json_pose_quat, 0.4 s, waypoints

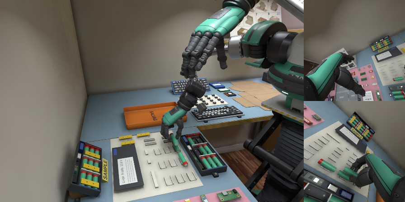R 470 -221 59, -9 -1 -100, 97 -24 -9, 14, tips 15 32 124, 23 61 126, 6 61 125, -10 41 60, -21 40 54. L 519 -9 408, 0 0 -100, -100 0 0, 96, tips 15 12 123, 21 -106 124, 4 -106 125, -13 -107 122, -28 -104 102. Base. Camera 833 347 531, -39 -82 -41, -90 44 -3
{"right": {"position": [0.470, -0.221, 0.059], "rotation": [0.027, -0.787, -0.616, 0.039], "gripper": 0.014, "thumb": [0.015, 0.032, 0.124], "index": [0.023, 0.061, 0.126], "middle": [0.006, 0.061, 0.125], "ring": [-0.010, 0.041, 0.060], "little": [-0.021, 0.040, 0.054]}, "left": {"position": [0.519, -0.009, 0.408], "rotation": [0.000, 0.707, -0.707, 0.000], "gripper": 0.096, "thumb": [0.015, 0.012, 0.123], "index": [0.021, -0.106, 0.124], "middle": [0.004, -0.106, 0.125], "ring": [-0.013, -0.107, 0.122], "little": [-0.028, -0.104, 0.102]}, "base": [0.000, 0.000, 0.000]}

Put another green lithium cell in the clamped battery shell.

{"right": {"position": [0.372, -0.208, 0.070], "rotation": [0.119, -0.776, -0.603, 0.142], "gripper": 0.000, "thumb": [0.016, 0.044, 0.121], "index": [0.022, 0.054, 0.123], "middle": [0.006, 0.056, 0.123], "ring": [-0.010, 0.042, 0.057], "little": [-0.021, 0.041, 0.051]}}
